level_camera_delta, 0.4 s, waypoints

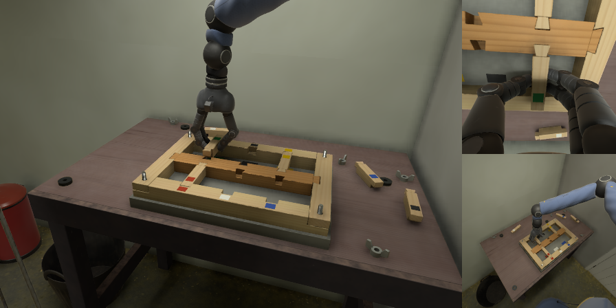R -41 407 878, -3 100 -1, -96 -3 29, 20, tips 0 -22 175, 15 21 177, -15 21 178. Base. Camera 499, 1 45 89, 100 -3 0

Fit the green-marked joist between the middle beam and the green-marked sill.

R499516500500500500485t500527488i500478492m500478492 B500500500
